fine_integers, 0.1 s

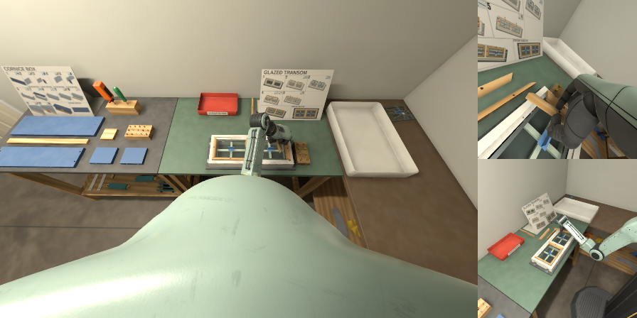R 596 -217 102, 3 -6 -100, 19 -98 6, 5, tips 23 37 129, 24 69 131, 8 54 76, -14 52 67. Base. Head 0 62. Camera 95 0 838, 47 0 -88, 0 -100 0
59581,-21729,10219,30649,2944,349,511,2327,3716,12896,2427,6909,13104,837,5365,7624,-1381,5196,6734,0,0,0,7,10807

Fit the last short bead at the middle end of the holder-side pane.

58442,-16247,9413,30567,4496,271,0,2363,4161,12701,2454,6412,12882,834,5366,7663,-1378,5177,6771,-2,0,-2,3,10808
